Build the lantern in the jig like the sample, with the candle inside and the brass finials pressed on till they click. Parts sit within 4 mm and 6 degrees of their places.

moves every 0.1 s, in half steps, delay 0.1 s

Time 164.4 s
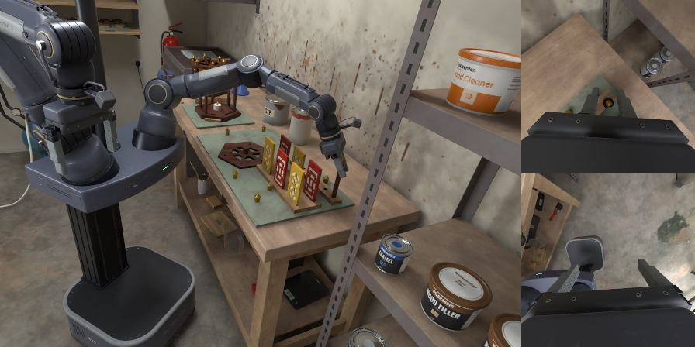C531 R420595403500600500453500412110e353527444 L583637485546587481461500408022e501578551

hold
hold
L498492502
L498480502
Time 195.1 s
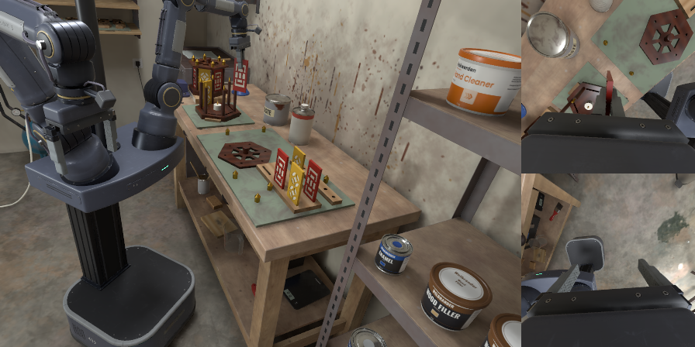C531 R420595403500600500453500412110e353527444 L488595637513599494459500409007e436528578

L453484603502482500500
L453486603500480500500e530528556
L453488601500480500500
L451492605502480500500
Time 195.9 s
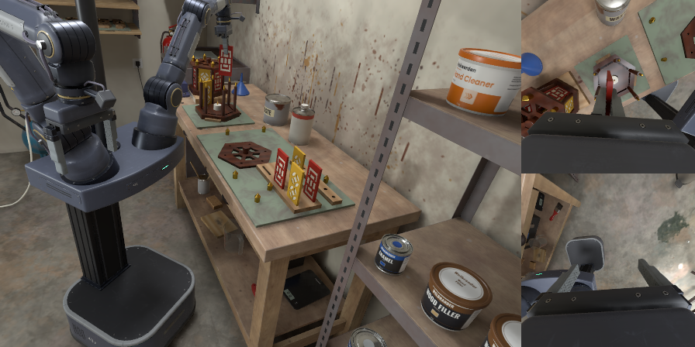C531 R420595403500600500453500412110e353527444 L468591679513599497485499401007e445546606

L484502531502496498500
L493500514502498500500
hold
L498498500
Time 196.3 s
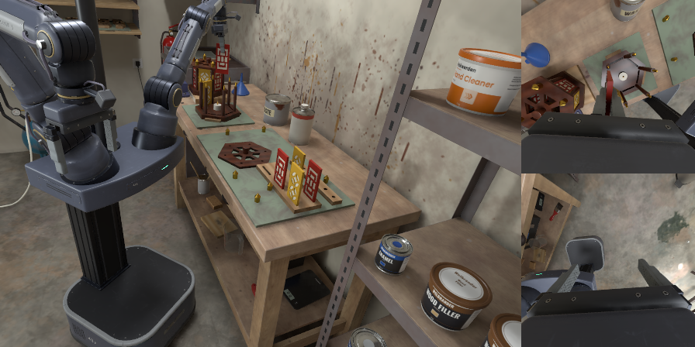C531 R419595403500600500453500412110e353527444 L465592685514599499489500401007e444550611

L498498498
hold
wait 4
L500498496
hold
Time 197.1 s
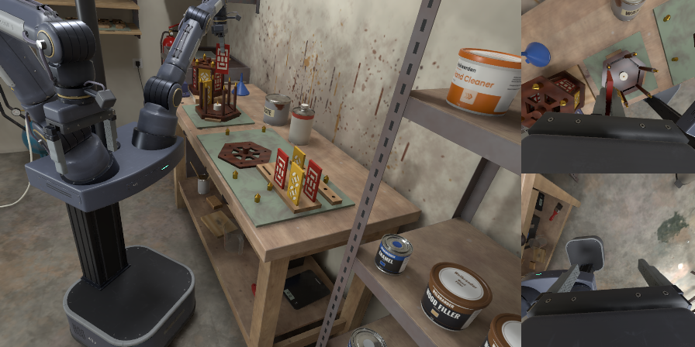C531 R419595403500600500453500412110e353527444 L465592685513599499489500401007e444549610

hold
hold
L496510498
L494528498
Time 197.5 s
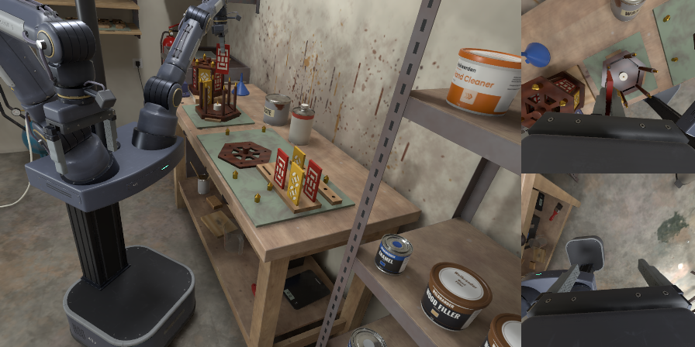C531 R419595403500600500453500412110e353527444 L465592685514599499489500401007e444549610

L496554498
L498580500
L498600500
L498606500
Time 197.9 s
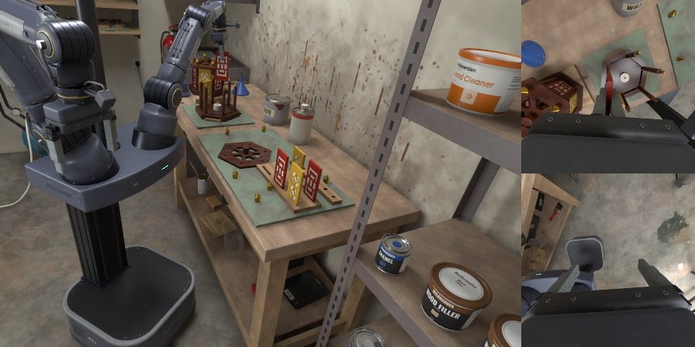C531 R419595403500600500453500412110e353527444 L465606685514599499489500401007e445548609

L498602498
L498594498
L498564498
L498536498
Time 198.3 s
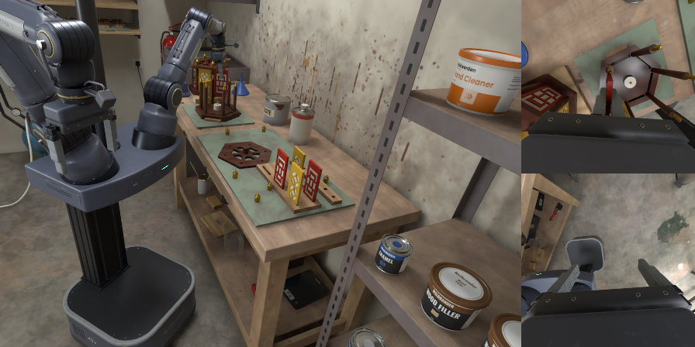C531 R420595403500600500453500412110e353527444 L465628685513599498489500401007e447551611

L500514498
L500506498
hold
hold
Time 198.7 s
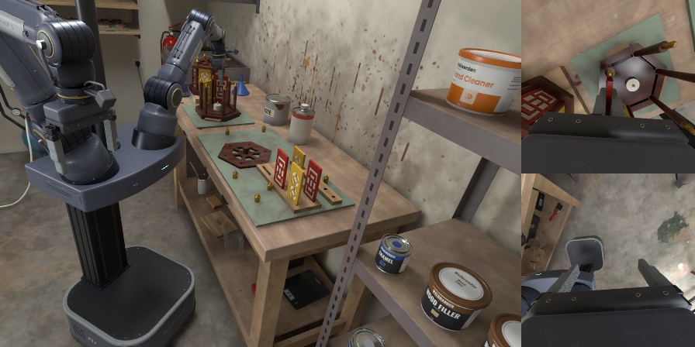C531 R420595403500600500453500412110e353527444 L465631685514599499489500401007e447551611

hold
L496502500500498500500
L496506500
L498510500
L498514498
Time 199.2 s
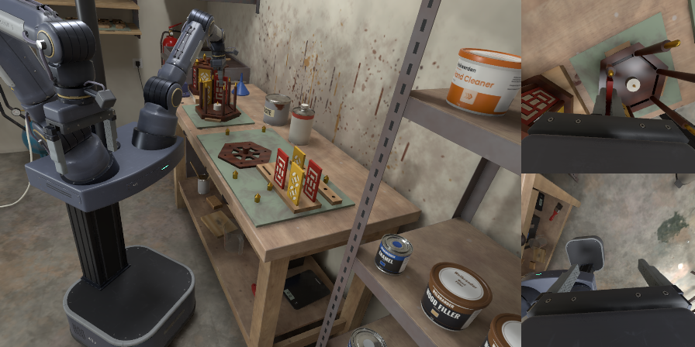C531 R419595403500600500453500412110e353527444 L465633685513599499490500401007e447552611

L498518498
L500516498
L500516498
L498512498
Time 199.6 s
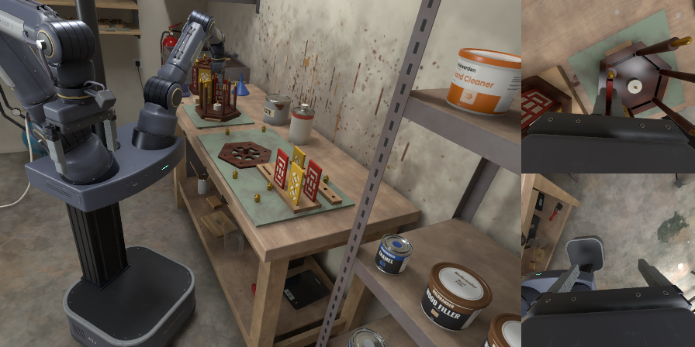C531 R419595403500600500453500412110e353527444 L465637685513599499490500401007e447553612

hold
hold
hold
L498498500500500500519
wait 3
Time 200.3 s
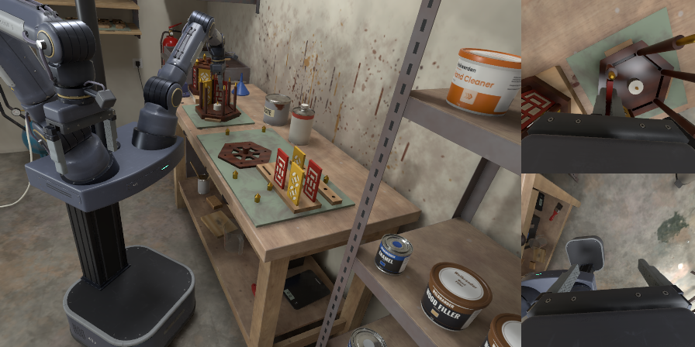C531 R419595403500600500453500412110e353527444 L465638685513599499489500401007e447553613

L500498498
hold
L498490498
L498478498
